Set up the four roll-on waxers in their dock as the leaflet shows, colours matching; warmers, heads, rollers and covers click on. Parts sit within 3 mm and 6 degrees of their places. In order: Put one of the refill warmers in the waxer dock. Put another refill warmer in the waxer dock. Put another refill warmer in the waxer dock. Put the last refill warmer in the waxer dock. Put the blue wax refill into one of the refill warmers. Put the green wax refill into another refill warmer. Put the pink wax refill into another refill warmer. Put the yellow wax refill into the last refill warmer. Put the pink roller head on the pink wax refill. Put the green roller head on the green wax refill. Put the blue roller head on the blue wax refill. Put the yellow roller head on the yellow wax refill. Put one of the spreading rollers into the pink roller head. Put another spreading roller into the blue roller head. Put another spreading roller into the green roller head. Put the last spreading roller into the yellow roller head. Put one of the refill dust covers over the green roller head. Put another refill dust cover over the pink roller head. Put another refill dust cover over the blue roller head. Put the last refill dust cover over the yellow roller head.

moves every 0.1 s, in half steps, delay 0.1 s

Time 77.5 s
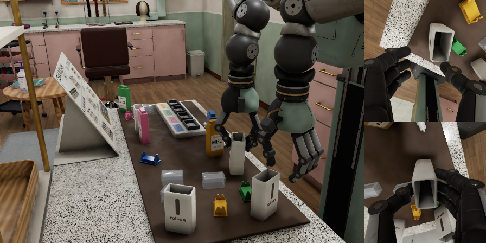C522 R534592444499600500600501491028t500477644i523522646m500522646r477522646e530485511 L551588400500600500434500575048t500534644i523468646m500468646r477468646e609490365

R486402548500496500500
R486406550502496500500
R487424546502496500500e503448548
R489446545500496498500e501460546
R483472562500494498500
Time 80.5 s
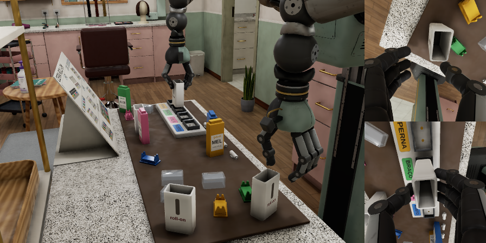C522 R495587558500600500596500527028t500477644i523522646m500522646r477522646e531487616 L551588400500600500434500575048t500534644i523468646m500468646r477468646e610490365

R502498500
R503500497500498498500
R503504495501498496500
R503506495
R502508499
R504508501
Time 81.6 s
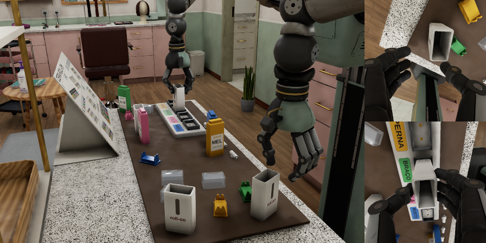C522 R496592557502600501596498527028t500477644i523522646m500522646r477522646e529490614 L551588400500600500434500575048t500534644i523468646m500468646r477468646e610490365

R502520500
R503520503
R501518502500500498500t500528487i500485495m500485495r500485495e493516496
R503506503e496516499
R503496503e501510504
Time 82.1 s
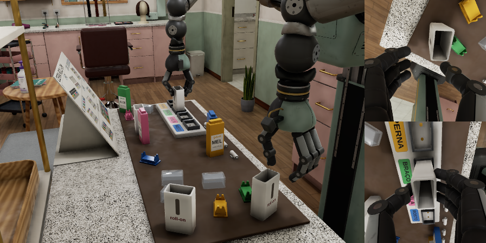C522 R495593557502600501596498527028t500476644i523522646m500522646r477522646e528491614 L551588400500600500434500575048t500534644i523468646m500468646r477468646e609490365

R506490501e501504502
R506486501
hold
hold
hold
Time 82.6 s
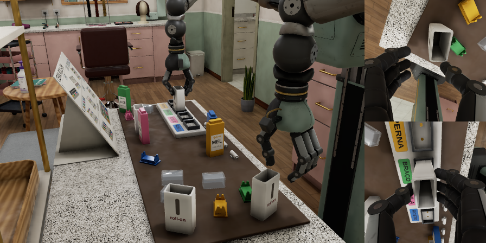C522 R496593557502600501596497527028t500476644i523522646m500522646r477522646e529492615 L551588400500600500434500575048t500534644i523468646m500468646r477468646e610490365

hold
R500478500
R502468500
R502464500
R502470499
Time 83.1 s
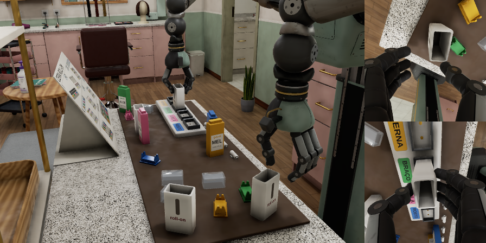C522 R496590557502600502596497527028t500476644i523522646m500522646r477522646e529490615 L551588400500600500434500575048t500534644i523468646m500468646r477468646e610490365

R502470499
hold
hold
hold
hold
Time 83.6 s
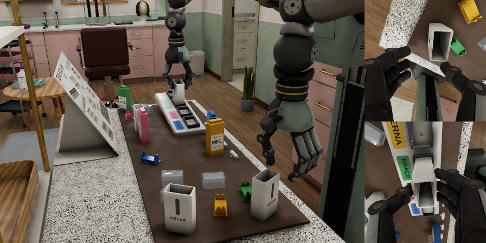C522 R496587557502600502596497527028t500476644i523522646m500522646r477522646e530489615 L551588400500600500434500575048t500534644i523468646m500468646r477468646e610490365

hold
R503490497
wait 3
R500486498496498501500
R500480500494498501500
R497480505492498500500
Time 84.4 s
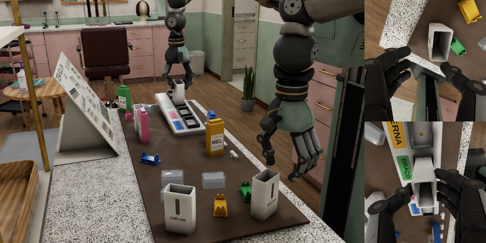C522 R496586557502600502596497528028t500476644i523522646m500522646r477522646e530489615 L551588400500600500434500575048t500534644i523468646m500468646r477468646e610490365

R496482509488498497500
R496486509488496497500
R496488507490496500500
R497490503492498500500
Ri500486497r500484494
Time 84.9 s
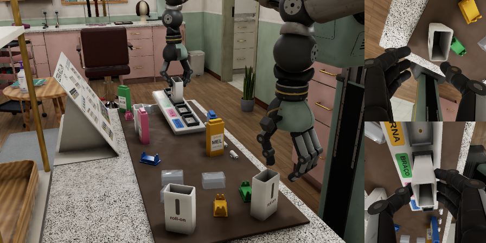C522 R494585559504600495595497531028t500476644i523521645m500522646r477522646e533491619 L551588401500600500434500575048t500534644i523468646m500468646r477468646e610490365

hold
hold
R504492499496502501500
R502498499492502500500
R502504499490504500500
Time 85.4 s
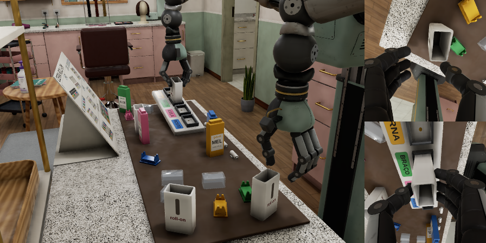C522 R494585559505600493595498531028t500476644i523522646m500522646r477522646e533491620 L551588400500600500434500575048t500534644i523468646m500468646r477468646e610490365

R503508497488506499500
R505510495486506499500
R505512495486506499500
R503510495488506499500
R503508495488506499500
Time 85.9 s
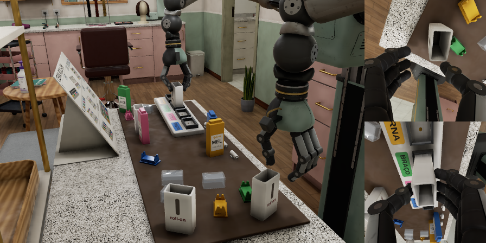C522 R494590558506599484596498526028t500476644i523521646m500522646r477522646e535495623 L551588401500600500434500575048t500534644i523468646m500468646r477468646e610490365

R503504497
R504500499
R502498499
R502496499498502500500
hold
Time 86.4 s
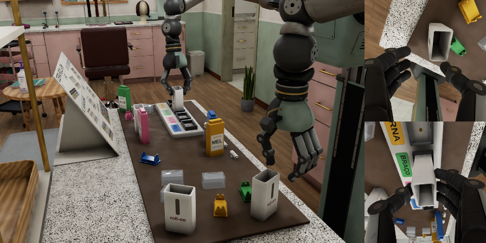C522 R494593557507598480597498524028t500476644i523521646m500522646r477522646e536498624 L551588401500600500434500575048t500534644i523468646m500468646r477468646e610490365

hold
R504502499502500500500t500522491i500490497m500488496r500487495
R504500499t500508498i500496500m500496499r500496499
R504498499t500499500i500500501m500501500r500501500
Ri500501500
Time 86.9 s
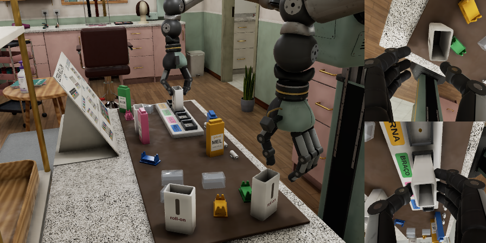C522 R494593557507598481597498524029t500476644i523522646m500522646r477522646e535497624 L551588401500600500434500575048t500534644i523468646m500468646r477468646e610490365

R504498501m500501500r500501500
R504492501t500499500i500501500
R504470501t500498500i500503500m500503500r500503500
R502450500t500493500i500508500m500507500r500507500e506478501
R499444496t500492500m500507500r500507500e502476499
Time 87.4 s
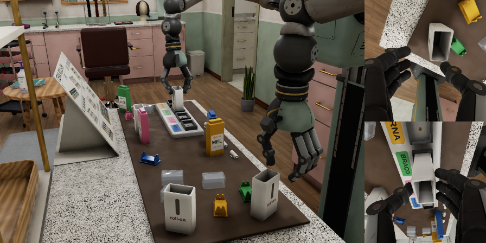C522 R494590557507598480597498524034t500473645i523524646m500524647r477525647e536497624 L551588400500600500434500575048t500534644i523468646m500468646r477468646e610490365

R493452488502500500500t500495500e491476486
R473474467506500501500m500503500e465474459
R452492445510500502500e441472428
R436500427512500503500e429474404
R431502419511500505500e430480390
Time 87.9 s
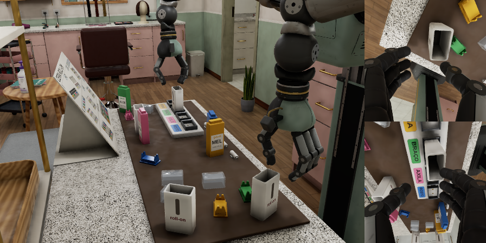C522 R488581550506599484597498524047t500467645i523531646m500532647r477531647e530490616 L551588401500600500434500575048t500534644i523468646m500468646r477468646e609490365

R430508415513500505500i500501500
R433518420513500505500
R434522424511500505500
R442522434509500504500
R455516448507500506500
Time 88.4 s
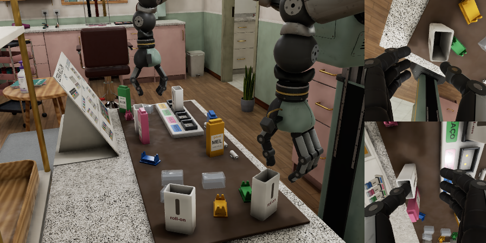C522 R469585528503600496597498524047t500467645i523532646m500532647r477532647e514488584 L551588400500600500434500575048t500534644i523468646m500468646r477468646e610490365

R471510466505500505500
R487504486
hold
hold
hold
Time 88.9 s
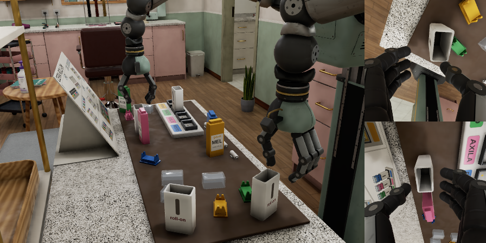C522 R462587520500600500597500524047t500467645i523532646m500532647r477532647e511490570 L551588400500600500434500575048t500534644i523468646m500468646r477468646e610490365

hold
hold
R501498502
R501498504
hold
hold
